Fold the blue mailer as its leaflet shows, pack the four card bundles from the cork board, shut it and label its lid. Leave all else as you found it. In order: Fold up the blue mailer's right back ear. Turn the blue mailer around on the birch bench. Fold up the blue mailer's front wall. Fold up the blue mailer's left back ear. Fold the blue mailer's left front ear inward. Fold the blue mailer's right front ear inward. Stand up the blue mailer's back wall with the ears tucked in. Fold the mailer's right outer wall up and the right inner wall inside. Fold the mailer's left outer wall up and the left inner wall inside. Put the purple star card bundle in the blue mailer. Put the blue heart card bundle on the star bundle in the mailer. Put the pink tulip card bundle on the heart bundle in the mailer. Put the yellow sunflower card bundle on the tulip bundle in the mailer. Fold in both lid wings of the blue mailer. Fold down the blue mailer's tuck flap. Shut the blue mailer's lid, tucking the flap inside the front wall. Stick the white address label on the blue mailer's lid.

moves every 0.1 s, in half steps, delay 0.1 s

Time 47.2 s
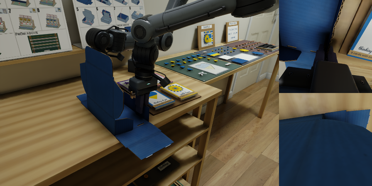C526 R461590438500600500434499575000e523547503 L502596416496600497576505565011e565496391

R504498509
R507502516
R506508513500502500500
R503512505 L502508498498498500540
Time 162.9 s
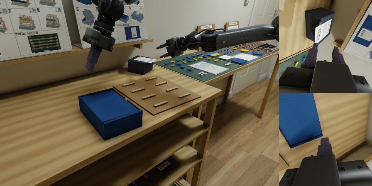C526 R454559422465590474427457447000e484495518 L524572530435543563461410521040e639524461

L470540529506502511500
L471526525
L473516524
L485508516
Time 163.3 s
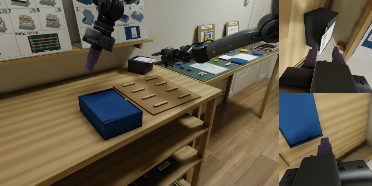C526 R454559423465590475427456447000e484495518 L518581536432533565470406516040e627524464

hold
hold
L502500500500500500460
L500500500
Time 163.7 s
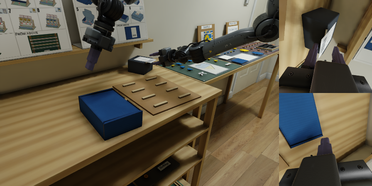C526 R454559422465590475427457447000e484495518 L516583538432533565470406516040e624524465

hold
hold
hold
hold
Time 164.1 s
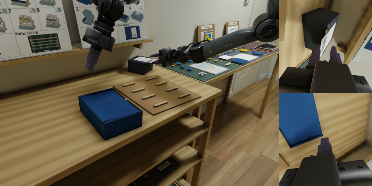C526 R454559423465590475427457447000e484495518 L516583538432533565470406516020e624524465

hold
hold
hold
hold
L509482494
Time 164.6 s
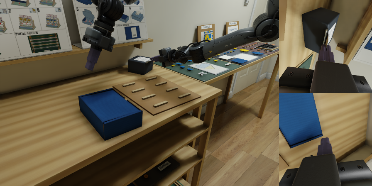C526 R454559423465590475427457447000e484495518 L516583538432533565470406516000e624524465

L519464485
L535458476
L541454475
L544452467500496500500
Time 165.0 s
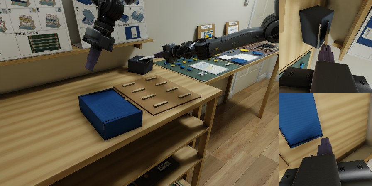C526 R454559423465590474427457447000e484495518 L521575535432533565470406516000e632524463

L542454457502492500500
L514470433502486500500
L477486413500478502500e524496482
L454494404500472502500e506500487
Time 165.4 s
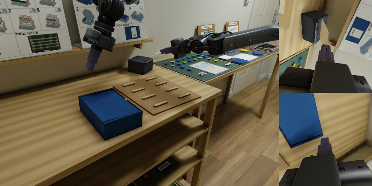C526 R454559423465590475427457447000e484495518 L526567522427533559468406513000e646522459

L450498406500470500500
L450500406500472500500
L450502406500472500500
L448502403500472500500
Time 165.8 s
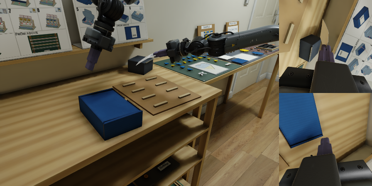C526 R454559423465590475427457447000e484495518 L515566501415533542467406506000e646523457

L450502406500472500500
L452502406500470500500
L452502404500470500500
L450502404500472500500
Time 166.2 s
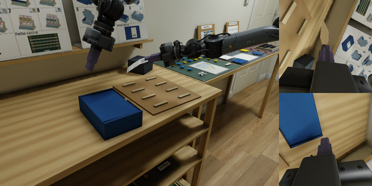C526 R454559423465590475427457447000e484495518 L504567480408533522466406498000e642523459

L450500404500472500500
L452500404500472500500e461506501
L454502406500472500500e458504498
L454502404498470500500e451502501
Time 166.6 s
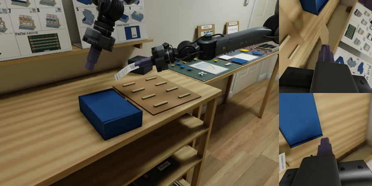C526 R454559423465590475427457447000e484495518 L493567458406533503467406491000e633525460

L454500404500470500500
L454500404500472500500
L454500404500472500500
L456502405500472500500
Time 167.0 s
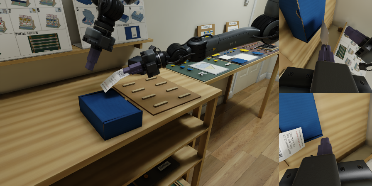C526 R454559423465590475427457447000e484495518 L482567437407533482470406484000e621525460

L459502413500474498500e438496481
L475500447500484498500e463498481
L493498482500494500500e489498494
hold
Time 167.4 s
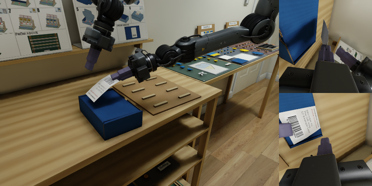C526 R454558422465590474427456447000e484495518 L475567422411533468472406480000e609524457

hold
R509528475503500494500 L500518500498500500500
R521558453506500491500 L500536500
R527568442508500489500 L506540501
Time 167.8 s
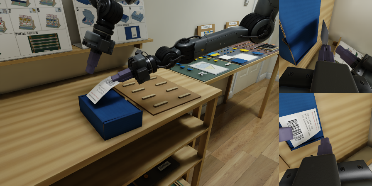C526 R455563419467591476426460446000e485495515 L475570422411533468472406480000e609524457

R521568449508500491500 L511536506
R515572470503500494500 L513538508
R509578494 L512540510
R503566505 L510540510e496500487
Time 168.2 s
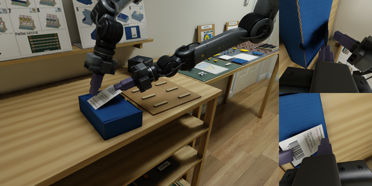C526 R460579410473594480424466445000e493493499 L477579423411533467472406480000e607524456

R502544502 L507536505500500500514e494502479
R500522498 L504522499e496500487
Le499500496
hold
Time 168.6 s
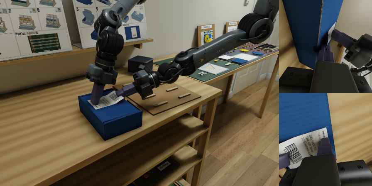C526 R460586411473594480424466445000e496494496 L479585424411532467473406480005e606524454

hold
hold
R502506502
R504492503 L504502503
R509478506 L504500503
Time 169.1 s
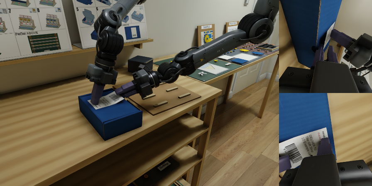C526 R460586411473594480424466445000e496494496 L478584424411532467473406481013e606524453

R529480521 L507498505
R548496537 L513494506
R539520529 L536484515
R514532511 L557476520
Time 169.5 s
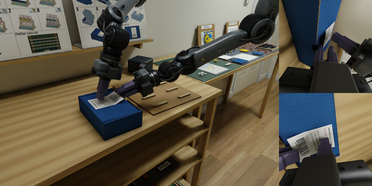C526 R466583415472594480424466445000e494498505 L480583425411533467472406480014e608524454

R504522501 L561478523
R502508500 L550482527
L548486529
L550488527
